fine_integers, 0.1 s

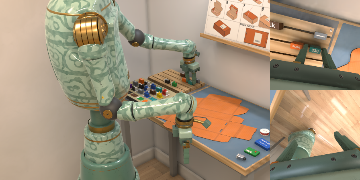R 362 -308 58, 0 0 -100, 0 -100 0, 110. L 469 435 20, 8 6 -100, 61 -79 0, 41. Base. Camera 248 -1554 927, -5 90 -43, 100 2 -7
36152,-30791,5789,-31410,-4,12,11000,46896,43453,1990,-29461,-9977,-1417,4078,0,0,0

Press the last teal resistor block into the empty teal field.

36138,-30790,5790,-31409,-4,7,11000,46839,43511,1674,-29451,-9973,-1430,4078,0,4,2
